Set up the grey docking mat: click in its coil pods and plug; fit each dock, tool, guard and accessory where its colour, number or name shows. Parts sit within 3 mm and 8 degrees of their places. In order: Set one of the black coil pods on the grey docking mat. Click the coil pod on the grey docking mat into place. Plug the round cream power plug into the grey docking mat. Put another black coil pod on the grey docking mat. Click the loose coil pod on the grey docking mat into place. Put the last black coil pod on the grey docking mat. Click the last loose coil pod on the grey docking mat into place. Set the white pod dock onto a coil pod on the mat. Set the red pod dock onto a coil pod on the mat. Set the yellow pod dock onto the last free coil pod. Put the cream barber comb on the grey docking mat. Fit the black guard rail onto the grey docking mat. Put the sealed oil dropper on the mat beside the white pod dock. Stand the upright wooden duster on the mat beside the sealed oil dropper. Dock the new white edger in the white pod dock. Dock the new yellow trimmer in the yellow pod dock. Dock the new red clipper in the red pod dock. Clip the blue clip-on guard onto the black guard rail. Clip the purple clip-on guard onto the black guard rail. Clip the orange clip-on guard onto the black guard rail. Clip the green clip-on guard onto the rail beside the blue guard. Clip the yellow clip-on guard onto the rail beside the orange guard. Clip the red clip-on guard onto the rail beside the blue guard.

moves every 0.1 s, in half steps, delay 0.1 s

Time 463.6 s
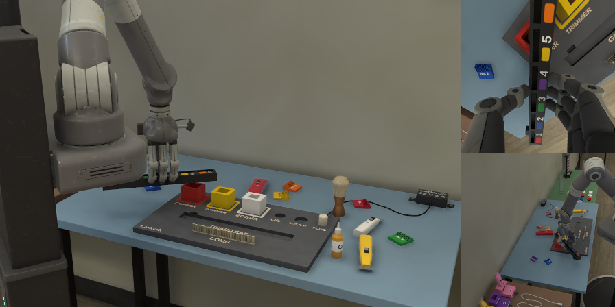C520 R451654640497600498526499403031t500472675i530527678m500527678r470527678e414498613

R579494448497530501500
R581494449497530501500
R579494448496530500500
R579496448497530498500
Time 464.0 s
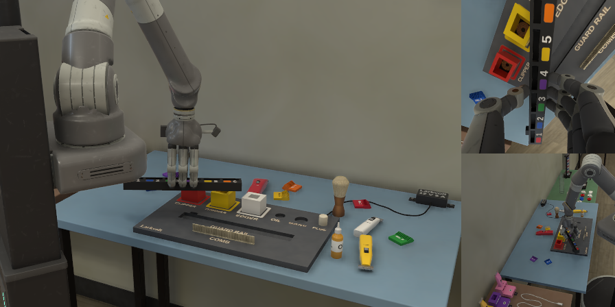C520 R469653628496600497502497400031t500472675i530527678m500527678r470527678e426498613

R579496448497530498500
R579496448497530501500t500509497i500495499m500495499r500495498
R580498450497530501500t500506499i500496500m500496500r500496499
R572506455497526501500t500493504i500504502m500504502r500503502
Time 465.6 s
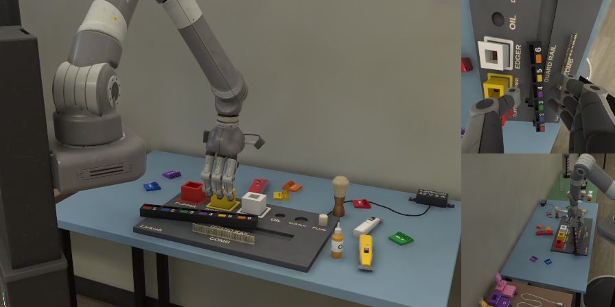C520 R496653611495600495467494406044t500465676i530532678m500532678r470532678e443503616

hold
R494494501
R483492504501498498500
R460510508504492498500
R439534512505490496500
R433546513506488494500
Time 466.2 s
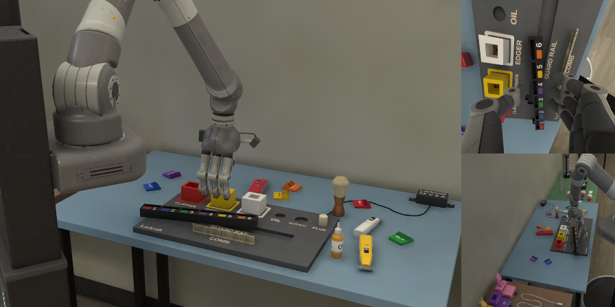C520 R492653612496600497470496405044t500465676i530532678m500532678r470532678e441501614

R438548513505488496500
R457538509502494497500
R478526505501498498500
R492512502
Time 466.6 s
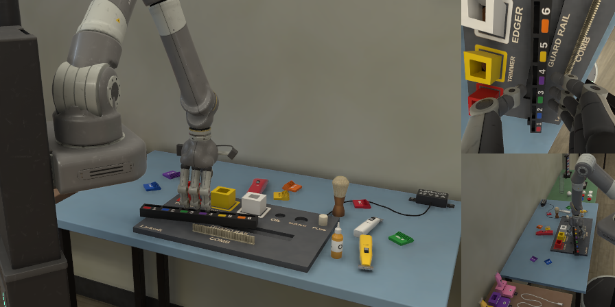C520 R479663614500600499477499403044t500465676i530533678m500532678r470532678e442502615

hold
hold
hold
R500512500
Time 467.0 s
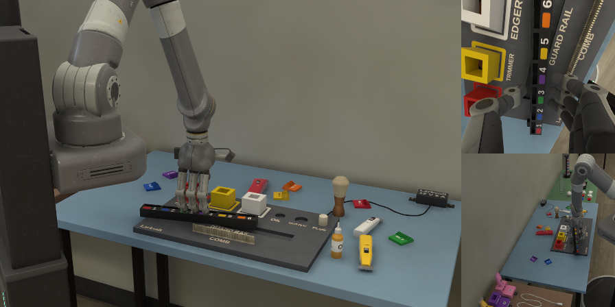C520 R478664615500600500477500403044t500465676i530533678m500532678r470532678e443503616

R500526500501498498500
R500530500
R500526500502500501500
R498514499
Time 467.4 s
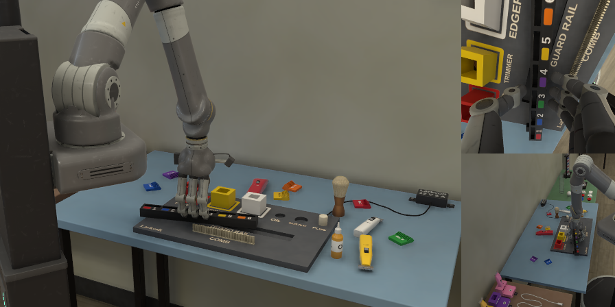C520 R478669615500600500478500402044t500465676i530533678m500532678r470532678e448506617

hold
hold
hold
Rt500504500i500496500m500496500r500496500
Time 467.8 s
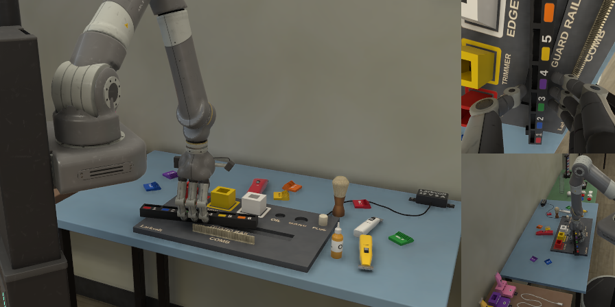C520 R478671615500600501478500403044t500465676i530533678m500532678r470532678e450507617

Rt500508500i500493500m500493500r500493500
Rt500504499i500498499m500498499r500498499
Rt500502500i500497500m500497500r500497500
Ri500495500m500495500r500495500
Ri500496500m500496500r500496500
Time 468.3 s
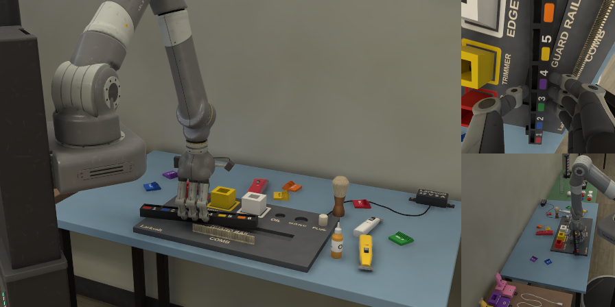C520 R478671615500600501478500403035t500470676i530528678m500528678r470528678e450507617

Rt500503500i500500499m500500499r500500499
Rt500510497i500499499m500499499r500499499
Rt500515495i500496498m500496498r500496498
Rt500514495i500494498m500494498r500494498
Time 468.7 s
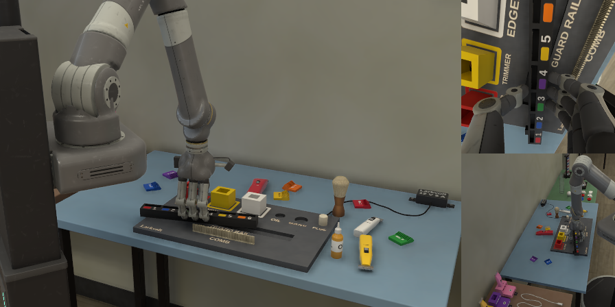C520 R478671615500600501478501403033t500471676i530527678m500527678r470527678e450507617

R501498498t500513496i500492498m500492498r500492498
R509488496500502500500
R520476494499504502500
R548474483496512502500
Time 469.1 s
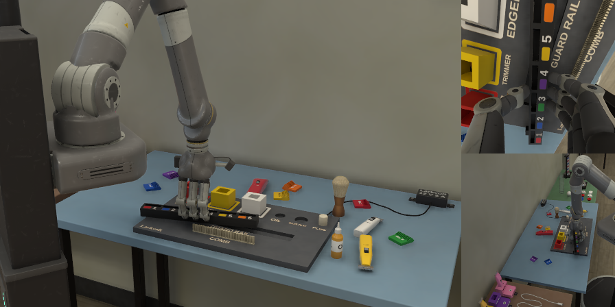C520 R479670614500600500477500403031t500472675i530527677m500527678r470527677e450506617

R578478473495518504500
R593488471494520506500
R592498469494520506500
R563508478495516504500
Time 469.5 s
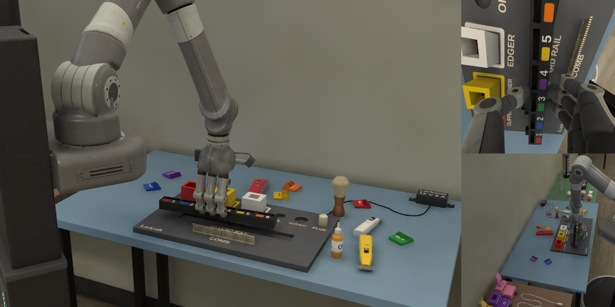C520 R494665609496600498466496406031t500472675i530527677m500526678r470526678e452508618

R535514489497508501500
R515510495498502499500
hold
hold
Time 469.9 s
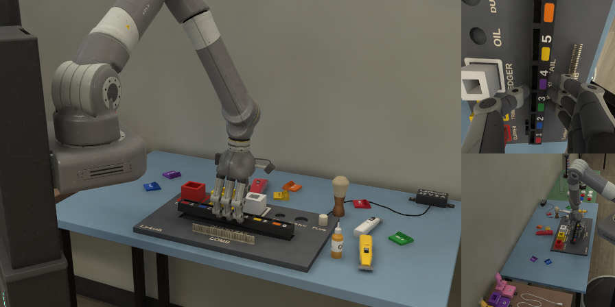C520 R503668606494600495459493409031t500472675i530527677m500526678r470526678e457514620

hold
hold
hold
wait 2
R497506501499502502500
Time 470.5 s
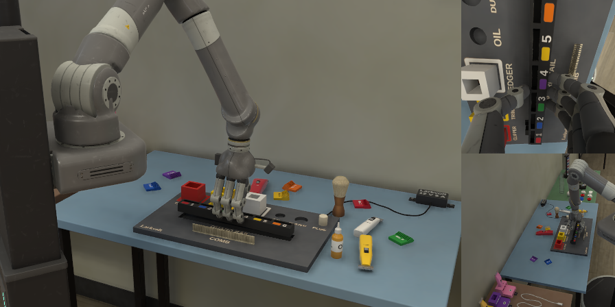C520 R503668606494600495459493409031t500472675i530527677m500526678r470526678e457514620

R499514502496502502500
R502514501
R502512501
R503506499
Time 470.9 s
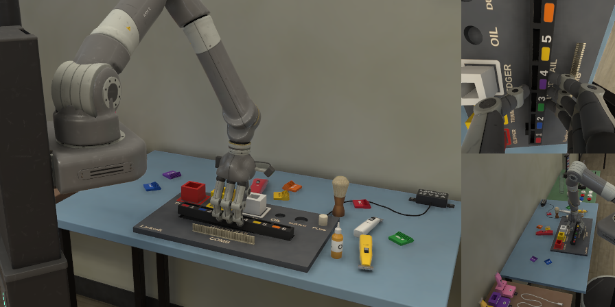C520 R503670606493600493458491410031t500472675i530526677m500526678r470526678e458517622

R504502500
R502502501501500498500
R500502500504500498500
R498502499505500496500
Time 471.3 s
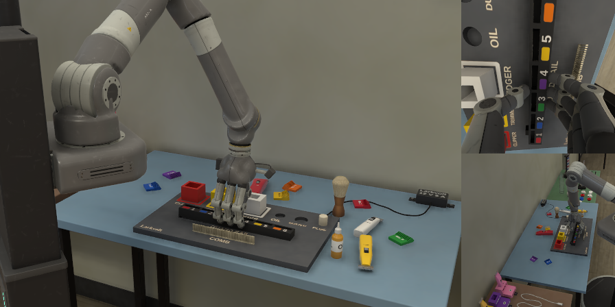C520 R504671606494600494458492410031t500472675i530526677m500527678r470527678e458518623

R498504499505500496500
R497508498506500494500
R497510498506500494500
hold
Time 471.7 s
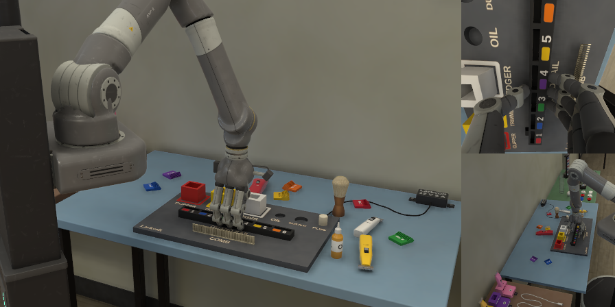C520 R503673606498600498458497409031t500472675i530527678m500527678r470527678e461516620

hold
hold
hold
Rt500510497i500495499m500495499r500495499
R500500500t500503500i500498500m500498500r500498500
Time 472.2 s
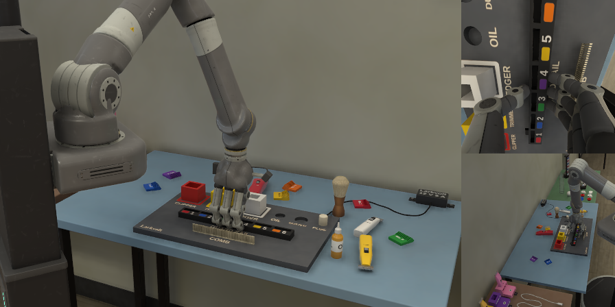C520 R503673606498600499458498409031t500472675i530527678m500527678r470527678e463515619

Rt500499500i500501500m500501500r500501500
Rt500498500i500502500m500502500r500502500
Rt500497500i500503500m500503500r500503500
Rt500497500i500504500m500503500r500503500
Rt500497500i500503500
hold
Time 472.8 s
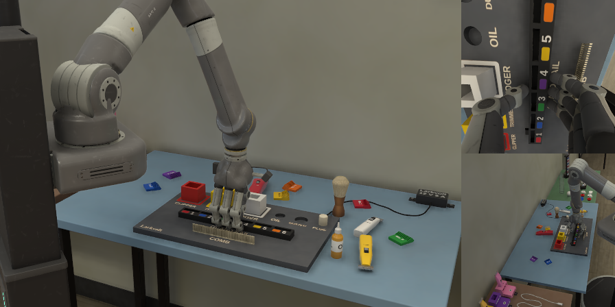C520 R503673606498600499458498409038t500469675i530531678m500530678r470530678e463515619

Rt500498500
hold
R501498498t500498500
R502488497500496500500
R509476494500490500500m500501500r500501500
R532466482500468500500
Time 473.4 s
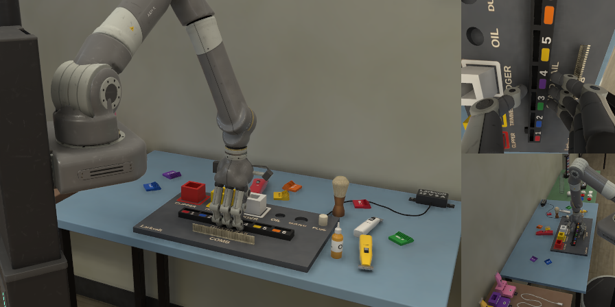C520 R504672606499600499460498408042t500466675i530532678m500531678r470531678e462514618

R558462467500444500500m500501500r500501500
R576466460502428501500i500501500
R582470454502420501500
R585472454502418501500
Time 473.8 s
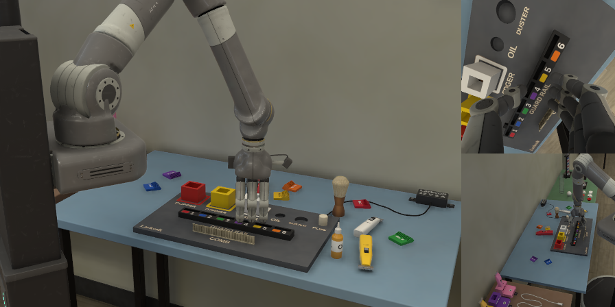C520 R517664599499600499505499400043t500466675i530532678m500532678r470532678e468509610

R585472454500418500500
R584472455500418500500
R584472455503418499500
R582472454503418499500
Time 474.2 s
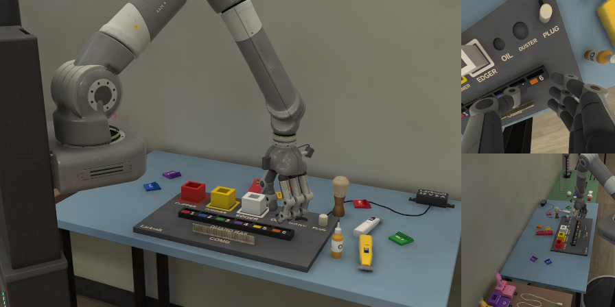C520 R536658589499600499564500423043t500466675i530533678m500532678r470532678e480507597

R583472453501418498500
R584472455500418500500
R584474455500418500500
R577480458501424498500
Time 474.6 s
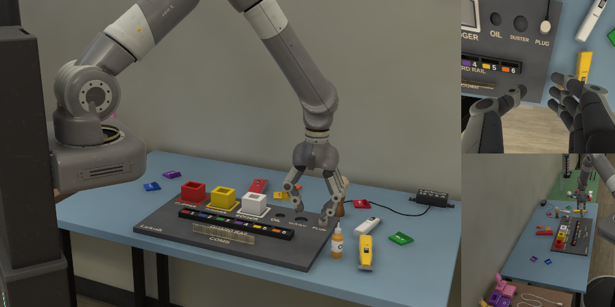C520 R555651578499600499597500477043t500466675i530533678m500532678r470532678e489507582

R565488463501434498500
R542502477500458500500
R521514489500480500500
R507512497
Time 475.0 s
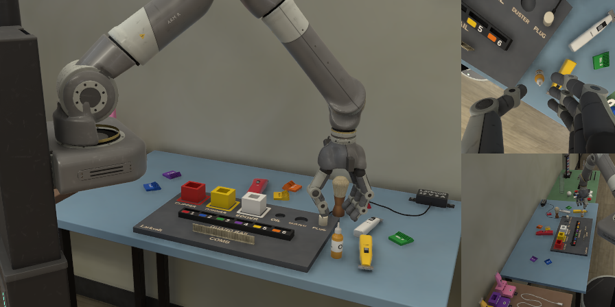C520 R567650571499600500598501518043t500466675i530533678m500532678r470532678e497511572

hold
hold
hold
R502518501t500502500i500497500m500497500r500497500
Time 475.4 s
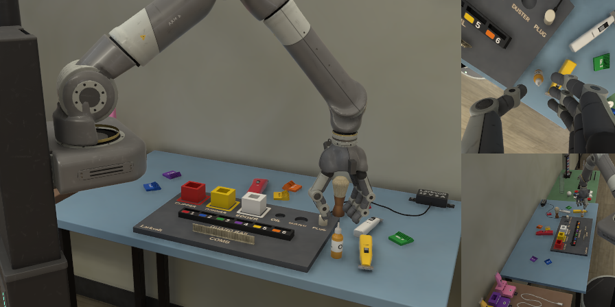C520 R567651571500600500598500520043t500466675i530533678m500532678r470532678e498512571

R502536501t500503500i500498500m500498500r500498500
R500556500t500502500i500497500m500498500r500498500
R500564500t500504499m500498499r500497499
R500558500501498498500t500499500i500500501m500499500r500499500
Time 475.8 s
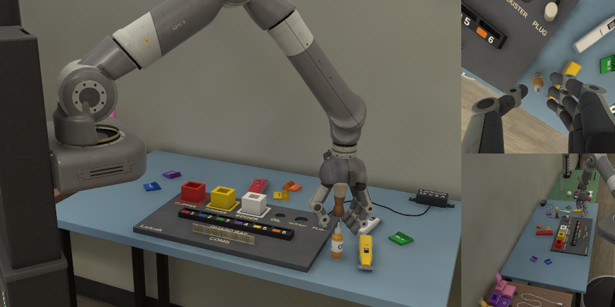C520 R568661571499600500598501519039t500468675i530530678m500530678r470530678e501516572

R500542500t500500501i500499500
R498520499i500499500
hold
R500500500
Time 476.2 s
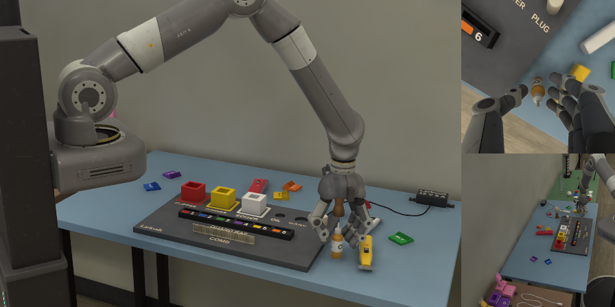C520 R568668571500600500598500520038t500468676i530529678m500529678r470529678e505522572

hold
R500500500
hold
Rt500509500i500491500m500492500r500492500
Rt500502499i500499500m500499500r500499500
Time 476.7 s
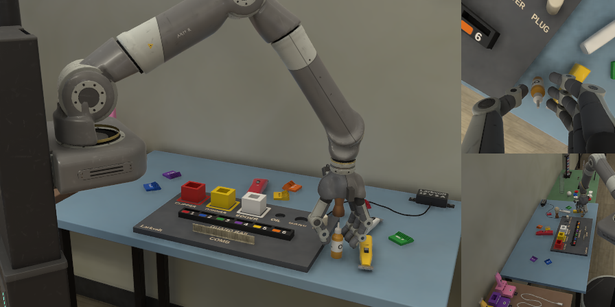C520 R568668571500600500598500520038t500468676i530529678m500529678r470529678e505522572

Rt500506498i500497499m500498499r500498499
Rt500506500i500494500m500495500r500495500
Rt500504500i500495500m500496500r500496500
Rt500503500i500496500m500496500r500496500
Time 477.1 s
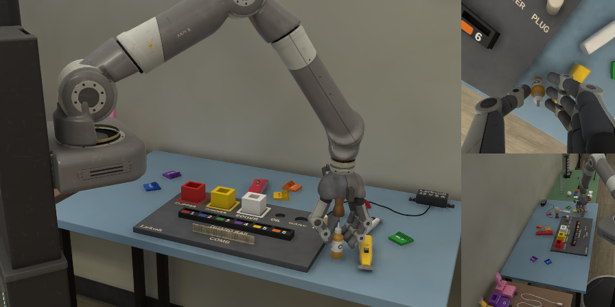C520 R568668571500600500598500520027t500475675i530524678m500525678r470525678e505522572

Rt500498500i500496500m500501500r500495500
Rt500501500i500499500m500499500r500501500
Rt500504499i500499500m500498500r500500499
Rt500507498i500498499m500496499r500499499
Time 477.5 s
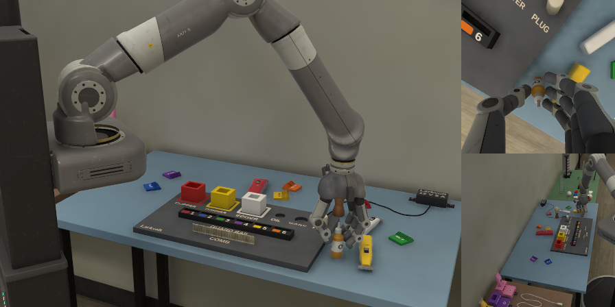C520 R568668571500600500598500520026t500475676i530519678m500524678r470520678e505522572

Rt500508497m500495498r500497499
hold
R500494500t500506498i500498499m500493498
R500482500t500505499
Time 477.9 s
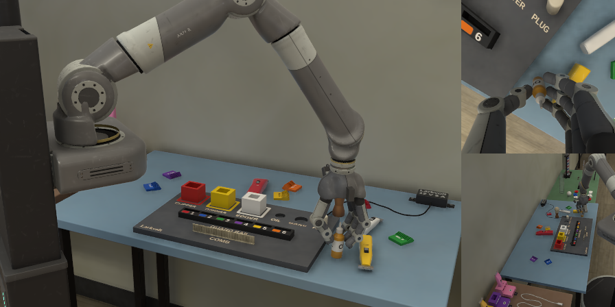C520 R568668571500600500598500520023t500478675i530517677m500525678r470519677e505522572

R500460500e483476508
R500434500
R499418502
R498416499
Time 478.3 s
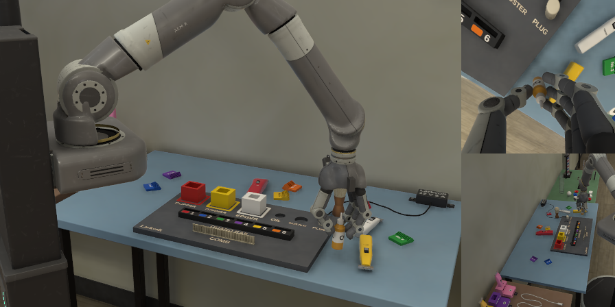C520 R568659571501600500598499520023t500478675i530516677m500525678r470519677e501517572

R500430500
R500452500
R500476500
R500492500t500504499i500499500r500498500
